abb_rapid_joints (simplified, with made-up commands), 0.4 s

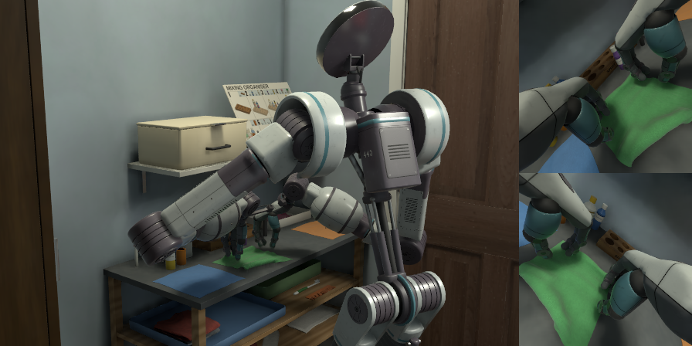R joints 35 19 -40 122 14 -86 21, 548 31 50, -1 -1 -100, 88 47 -1, 26, tips 21 35 153, 30 81 155, 6 81 154. L joints 39 55 -52 133 15 -77 64, 514 182 43, 2 1 -100, -100 2 -2, 27, tips 21 -34 153, 30 -82 155, 6 -82 154. Torso joints 510. Base. Camera -1296 1068 718, 86 -47 -19, -48 -88 0
T_ROB_R: MoveAbsJ [34.7,19.0,-40.3,122.0,13.9,-85.9,21.0], v10, fine, tool0;
T_ROB_R: g_MoveTo 26.3;
T_ROB_R: Set_thumb [20.8,34.7,153.1];
T_ROB_R: Set_index [29.6,81.3,154.6];
T_ROB_R: Set_middle [5.5,81.5,154.4];
T_ROB_L: MoveAbsJ [39.4,55.1,-52.3,133.2,14.5,-77.4,64.3], v10, fine, tool0;
T_ROB_L: g_MoveTo 27.4;
T_ROB_L: Set_thumb [21.3,-34.0,153.1];
T_ROB_L: Set_index [30.3,-81.8,154.6];
T_ROB_L: Set_middle [5.8,-81.8,154.4];
Set_torso [510.3];
Set_base [0.0,0.0,0.0];

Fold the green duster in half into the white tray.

T_ROB_R: MoveAbsJ [34.6,18.1,-41.2,121.1,12.7,-85.4,21.4], v30, fine, tool0;
T_ROB_R: g_MoveTo 26.4;
T_ROB_R: Set_thumb [20.9,34.6,153.1];
T_ROB_R: Set_index [29.6,81.2,154.6];
T_ROB_L: MoveAbsJ [39.2,56.0,-52.6,134.2,15.9,-77.0,64.1], v40, fine, tool0;
T_ROB_L: Set_thumb [20.9,-34.2,153.1];
T_ROB_L: Set_index [30.3,-81.7,154.6];
T_ROB_L: Set_middle [5.8,-81.9,154.4];
